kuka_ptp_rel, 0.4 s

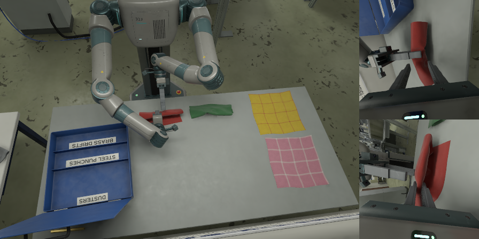R joints 80 5 -103 57 132 -107 -37, 501 -7 929, -82 -1 -57, 57 0 -82, 16. L joints 91 5 -121 142 36 -109 51, 473 28 961, 74 1 -67, -67 0 -74, 60. Torso joints 755. Base. Camera 1105 12 2045, -45 8 -89, 11 99 4

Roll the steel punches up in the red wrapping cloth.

R: GRIP(8.1)
L: PTP_REL {A1 -0.56, A2 1.30, A3 -1.98, A4 -3.25, A5 -2.92, A6 3.59, A7 -2.03}
